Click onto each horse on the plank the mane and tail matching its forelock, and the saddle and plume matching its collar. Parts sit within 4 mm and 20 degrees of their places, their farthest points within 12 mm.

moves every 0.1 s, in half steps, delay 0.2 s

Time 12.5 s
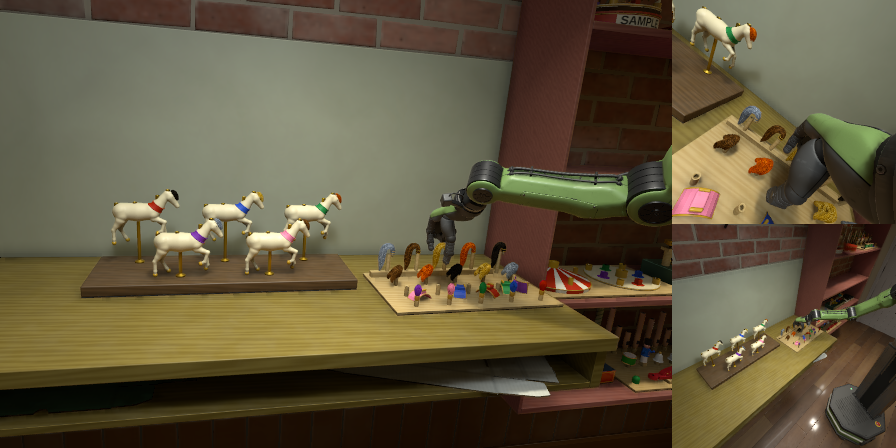C514 R562580515499600509472491596037t515511625i515583625m506544574r490540566e638530456

R497498505
R498498503
R499500502500502500500
R499500502
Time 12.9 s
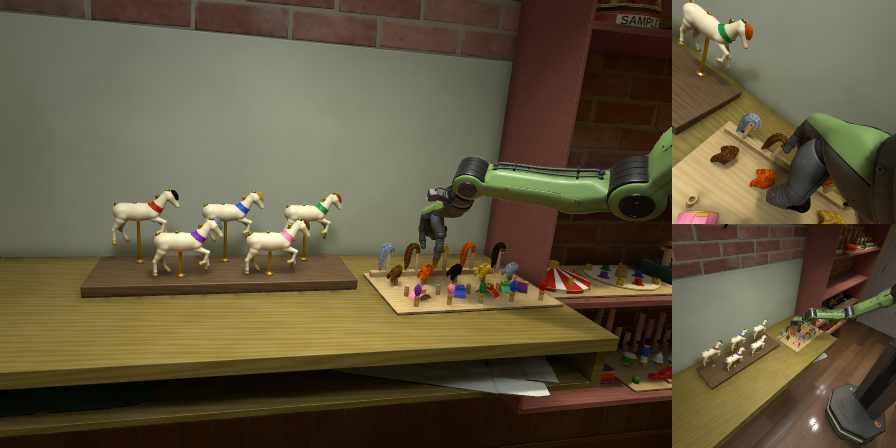C514 R559580518500600507474494596037t515511625i515583625m506544574r490540566e632528456

R500500500500500500500
hold
hold
R502518501499500502500t500504499i500496500
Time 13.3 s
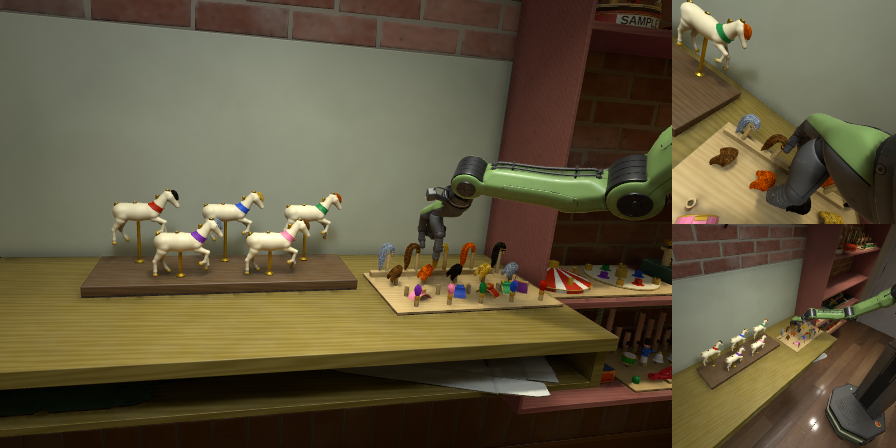C514 R559580518500600506475494597037t515511625i515583625m506544574r490540566e631528456

R503538499497498501500i500495500
R503550499496498502500t500505500i500495500
R500546500496498502500t500504500i500495500
R500536500i500495500
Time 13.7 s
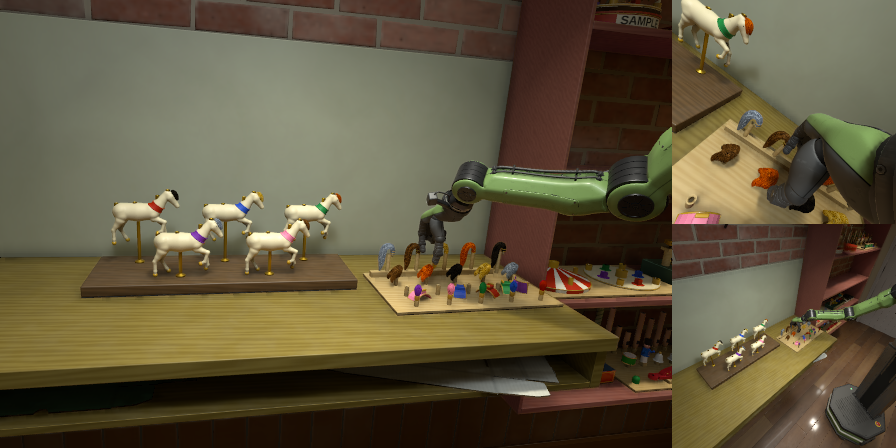C514 R559584518499600505474495597033t515514624i515580625m506544574r490540566e631529455

R500524500t500504500
Ri500496500
R500502500500500500500t500504500i500496500m500500501
Rt500504500i500496500
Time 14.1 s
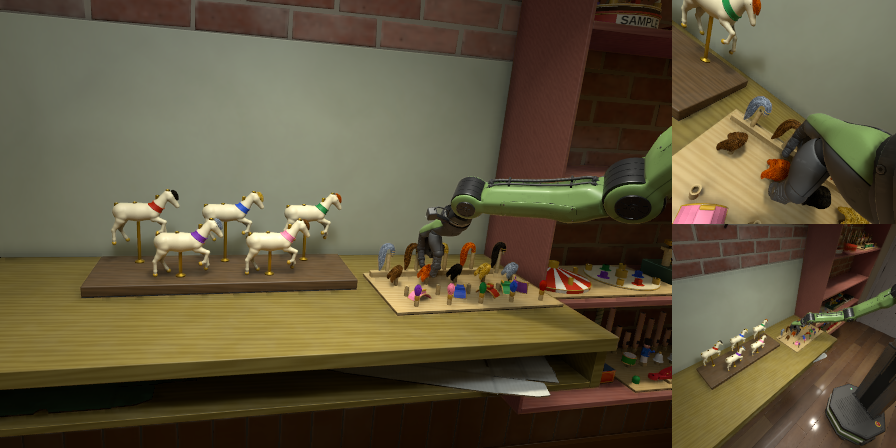C514 R559592518498600503473496596026t515518624i515574625m506544574r490540566e629529454

Rt500504500i500496500
Rt500504500i500496500
Rt499504500i499496500
Rt499504500i499496500
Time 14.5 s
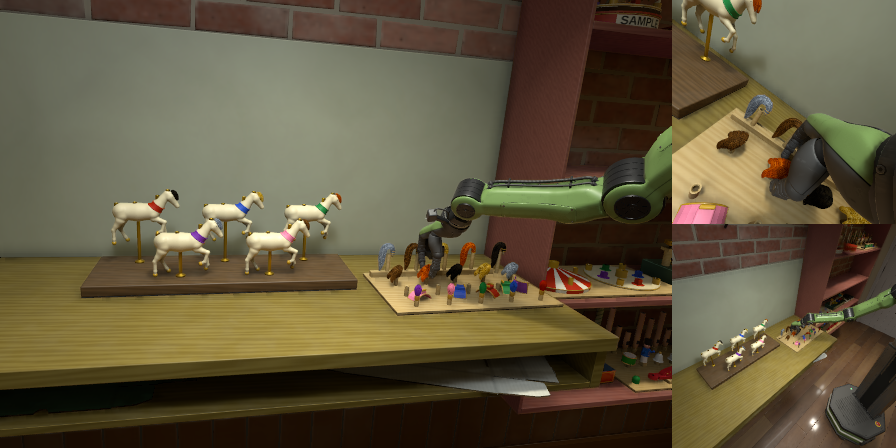C514 R559592518498600503473496596019t516523624i515570625m506544574r490540566e629529454

Rt500499500i500495500
R500498500t501503499i501497499
R500492500t501508498i502493498m500500498r500500498
R501482498503500499500t501514497i502490497m500500497r500500497
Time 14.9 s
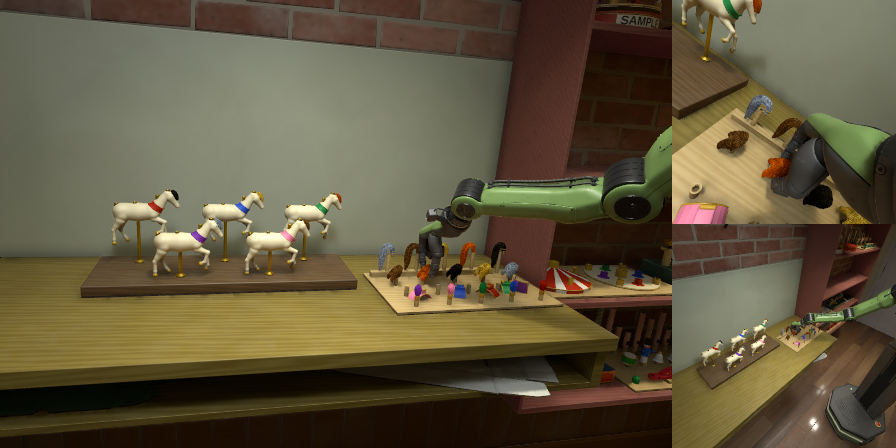C514 R559592518498600503473496596016t515525625i515567626m506544574r490540566e629529454

R501470498i501489497
R500458500504502498500m500500497r500500497
R496438502504504498500i501488497m500500497r500500497
R492418507506504497500t501511497m500500497
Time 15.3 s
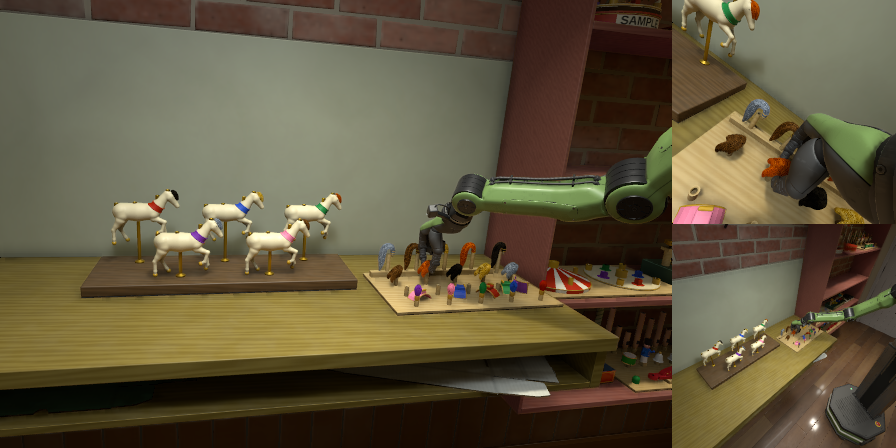C514 R559589518498600505473495596013t516527624i516566625m506544572r490540563e630529454

R487404518505506496500m500500497r500501497
R480402530503506495500
R474404541500508496500m500500497r500501497
R471408546499506497500
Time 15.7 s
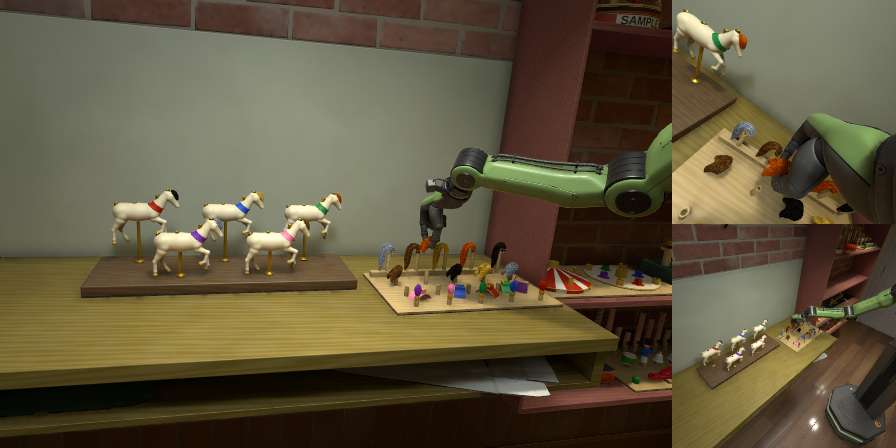C514 R558573520501600508476492597012t516528624i515565625m506544568r490540560e630526458

R470408547497506501500m500500497r500501498
R474414545496506502500
R482430536498504503500
R488450525t500510498m500501498r500501499
